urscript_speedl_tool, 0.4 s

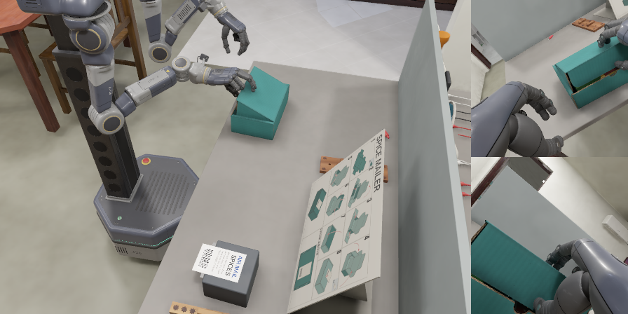R 28 830 1127, 69 70 -20, 67 -72 -19, 45, tips 15 16 124, 24 77 126, 6 77 125, -10 40 66, -22 39 59. L -15 799 1343, -1 97 -23, -94 7 33, 32, tips 15 -24 124, 24 -70 125, 6 -70 126, -9 -40 66, -21 -39 60. Base. Camera 942, -1 72 70, 100 1 0

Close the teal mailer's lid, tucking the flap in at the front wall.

speedl(in_tool([0.000, 0.000, 0.000, -0.01, 0.00, 0.00]), a=5) # right
rq_move(177) # right
set_thumb([-0.002, 0.011, 0.000]) # right
set_index([0.000, -0.007, -0.002]) # right
set_middle([0.000, -0.003, 0.000]) # right
set_ring([0.000, 0.000, -0.008]) # right
set_little([0.001, 0.000, -0.003]) # right
speedl(in_tool([0.000, 0.001, 0.001, 0.01, 0.00, 0.00]), a=5) # left
rq_move(171) # left
set_thumb([0.000, 0.000, 0.000]) # left
set_index([0.000, 0.000, 0.000]) # left
set_middle([0.000, 0.000, 0.000]) # left
set_ring([0.000, 0.000, 0.000]) # left
set_little([0.000, 0.000, 0.000]) # left
set_base([0.000, 0.000, 0.000])
